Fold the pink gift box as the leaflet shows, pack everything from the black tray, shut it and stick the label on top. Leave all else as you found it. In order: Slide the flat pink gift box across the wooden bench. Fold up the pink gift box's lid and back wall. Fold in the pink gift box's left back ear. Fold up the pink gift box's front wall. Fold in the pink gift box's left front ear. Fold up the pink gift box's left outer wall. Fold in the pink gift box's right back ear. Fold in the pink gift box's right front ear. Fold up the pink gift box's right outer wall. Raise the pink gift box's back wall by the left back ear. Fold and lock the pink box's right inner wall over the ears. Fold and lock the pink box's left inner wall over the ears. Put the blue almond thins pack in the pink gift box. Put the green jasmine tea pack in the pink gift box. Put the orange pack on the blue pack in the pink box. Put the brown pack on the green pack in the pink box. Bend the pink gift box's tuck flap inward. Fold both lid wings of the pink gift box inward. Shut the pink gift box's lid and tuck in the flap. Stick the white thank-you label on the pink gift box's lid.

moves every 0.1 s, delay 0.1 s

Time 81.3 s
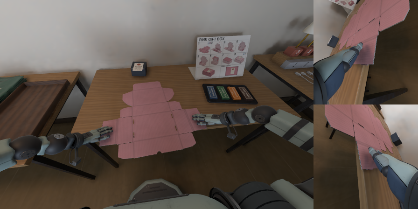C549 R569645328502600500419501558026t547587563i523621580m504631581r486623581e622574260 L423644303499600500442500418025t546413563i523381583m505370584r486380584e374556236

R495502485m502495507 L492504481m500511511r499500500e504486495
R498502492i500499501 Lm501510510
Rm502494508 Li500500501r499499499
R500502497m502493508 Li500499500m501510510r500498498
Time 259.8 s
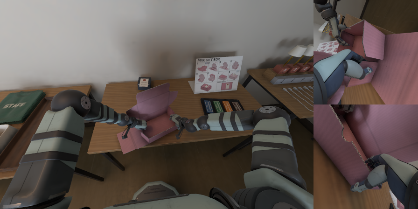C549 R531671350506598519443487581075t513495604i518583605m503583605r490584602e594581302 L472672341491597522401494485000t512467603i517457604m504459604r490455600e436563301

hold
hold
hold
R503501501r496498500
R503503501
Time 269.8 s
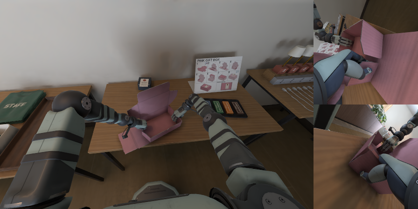C549 R537676362491600496412490454003t515536602i518551605m504552605r490554602e559603312 L472672343491597523401495485000t512467603i517457604m504459604r490455600e437564303

R502507497
R502506496t502517491i499486495m500492497r500497499 Lm499508495
Rt501506498i500495499m500497499r500499500
Rt501500500i500501500m500501500r500501500 Lm499507496
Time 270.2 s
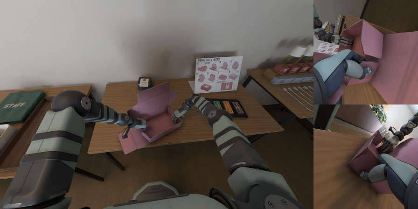C549 R537676360492600496411491455004t514535602i518551605m504552605r490554602e562598312 L472672342491597523401495485000t512468603i517457604m506459604r490455600e437564301

R502506497
Rt500500499i500501500m500501500r500501500 Lt501474486m498506497
Rt500499500r500501500
Rt500497500i500502500m500502500r500503500 Lm499508496
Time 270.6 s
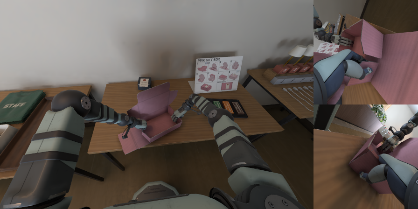C549 R537676360492600496411491455008t514534602i518553605m504554606r490555602e563597312 L472672341491597523401495485000t512467603i517457604m505459604r490455600e437563301

Rt500490501i500507499m500507499r500507500 Lm500511494
Rt499488502i500509499m500508499
Rt499490502m499504500r500503500 Lm499508495
Ri500501500 Lm500510494
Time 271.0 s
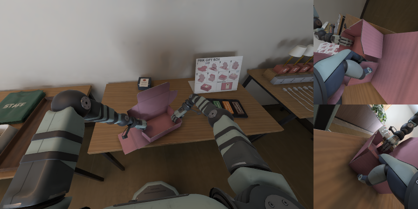C549 R537676360492600495411491455025t514524604i518561605m504561605r490562602e563597312 L472672341491597523401495485000t512468603i517457604m504459604r490455600e437563301

hold
Rt500498500i500497501 Lt502474486m501511493
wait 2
R501502497
R501499497i499499500
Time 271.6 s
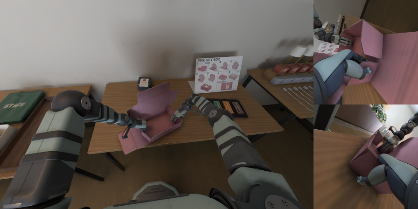C549 R537676360492600495411491455029t513519604i518560606m503561606r490562602e563597312 L472672341491597523401495485000t512468603i517457604m503459604r490455600e437563301

R501496497r500499500
R501494498 L499504499
Ri500499499
R500497499
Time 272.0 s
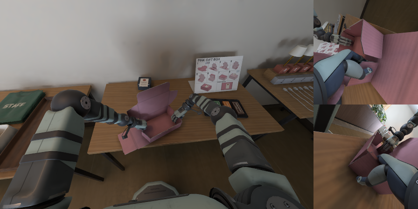C549 R537674359493600495411491455029t513519604i517560606m503561606r490561602e564593312 L472672341491597523401495485000t512468603i517457604m503459604r490455600e436563301

hold
hold
hold
Rt500502500i500501500m500496499r500497500
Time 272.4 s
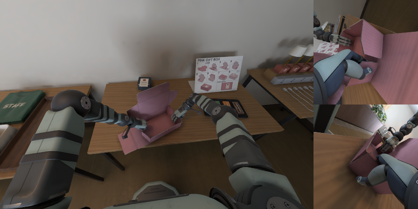C549 R537674359493600495411491455029t513519604i517560605m503561606r490561602e565593312 L472672341491597523401495485000t512468603i517457604m503459604r490455600e436563301

Rt500504500m500494499r500495500
R499499498m500497500r499500500
Rt500503500m500501500r500502500
Rt499503500r500502500
